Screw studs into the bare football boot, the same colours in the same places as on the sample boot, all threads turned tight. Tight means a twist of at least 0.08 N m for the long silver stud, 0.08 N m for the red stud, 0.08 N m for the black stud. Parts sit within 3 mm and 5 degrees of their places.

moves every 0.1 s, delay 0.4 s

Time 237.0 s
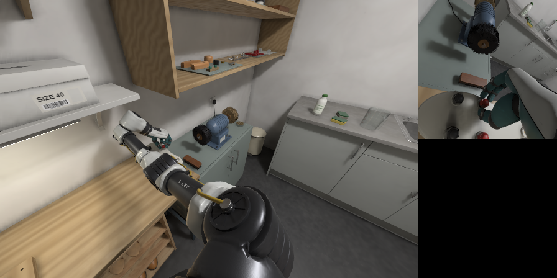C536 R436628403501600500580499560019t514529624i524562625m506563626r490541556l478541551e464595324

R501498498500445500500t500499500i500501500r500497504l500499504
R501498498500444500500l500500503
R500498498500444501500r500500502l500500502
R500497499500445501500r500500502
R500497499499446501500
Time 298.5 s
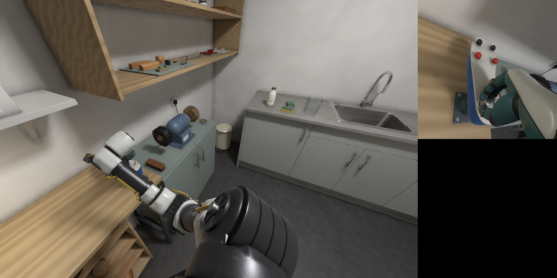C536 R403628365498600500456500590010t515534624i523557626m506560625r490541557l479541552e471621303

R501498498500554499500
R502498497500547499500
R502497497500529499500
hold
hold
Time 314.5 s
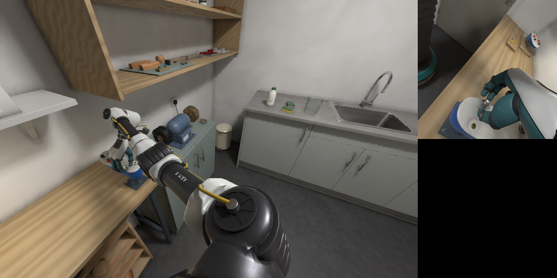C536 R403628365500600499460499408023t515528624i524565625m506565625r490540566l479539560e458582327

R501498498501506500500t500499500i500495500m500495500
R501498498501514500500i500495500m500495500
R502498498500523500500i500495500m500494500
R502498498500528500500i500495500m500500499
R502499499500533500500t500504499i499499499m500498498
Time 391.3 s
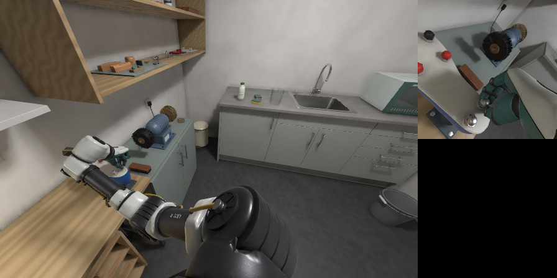C536 R394629368500600501494499600006t506537623i525558625m505558625r490541557l478541551e456612299

Rt508486501i499509501m500508501r500499504l500499503
Rt505495501r500498503
Rt502501500r500500502l500500502
R501498499r500500502
R501490499
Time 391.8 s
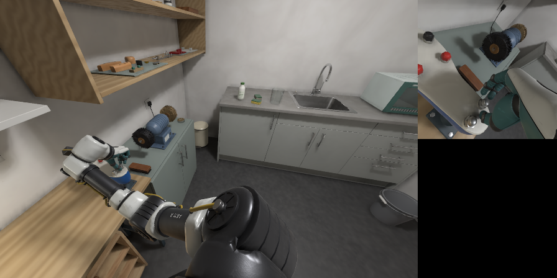C536 R394628368500600501494499600036t513521624i525572625m506571625r491540561l479540555e456611299

R501477499r500500502l500500502
R500473499500488500500
R500483499500466500500r499501502l501499502
R507493493503461502500
R517492484508476508500
R523489475511492512500
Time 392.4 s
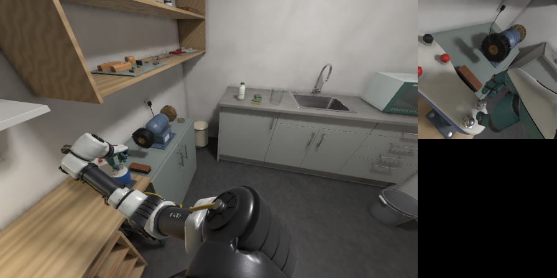C536 R394623368499600501494499600034t515522624i524571626m506571626r491539565l478540558e455610300

R525488471512499514500
R524489471511500514500
R524489473511500514500
R525489474511500515500
R525490473511500515500
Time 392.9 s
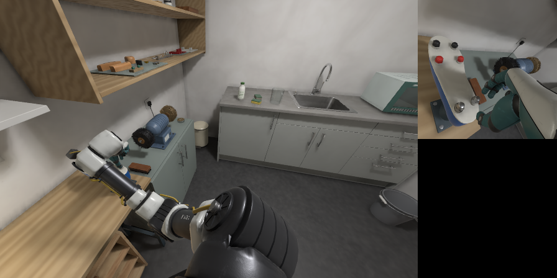C536 R400618361487598512456484588034t515522624i524571626m506571626r490540566l479539559e471624296

R520492478509500511500
R511495488
hold
R498499500500500500500
hold
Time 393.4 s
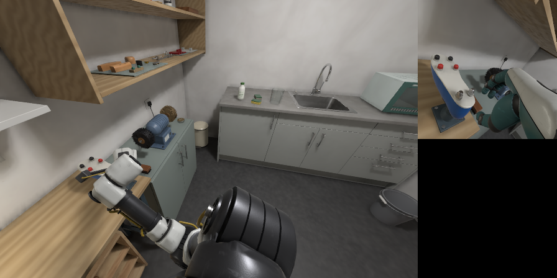C536 R411613349463588530463456582034t515522624i524571626m506571626r490540566l479539559e488636280

hold
hold
hold
R500499498
R499499497
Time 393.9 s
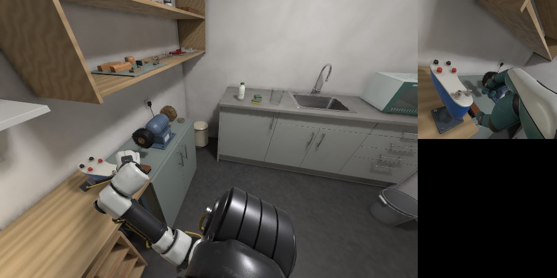C536 R413612348461586533464453581034t515522624i524571626m506571626r490540566l479539559e489636279

hold
hold
R500498499
hold
hold
hold
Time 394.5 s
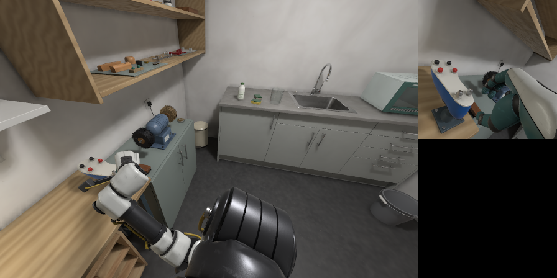C536 R412612347461586533464453581034t515522624i524571626m506571626r490540566l479539559e488636279

hold
hold
hold
hold
hold
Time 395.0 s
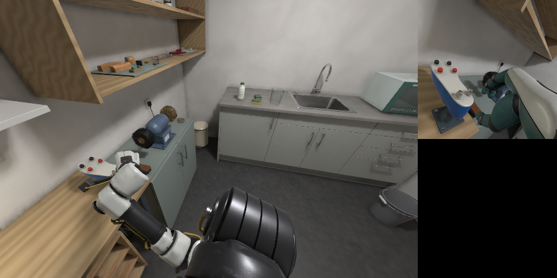C536 R412612347461586533464453581034t515522624i524571626m506571626r490540566l479539559e488636279

hold
hold
hold
hold
hold
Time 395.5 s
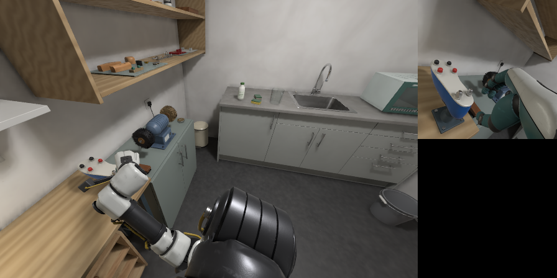C536 R412612347461586533464453581034t515522624i524571626m506571626r490540566l479539559e488636279

done
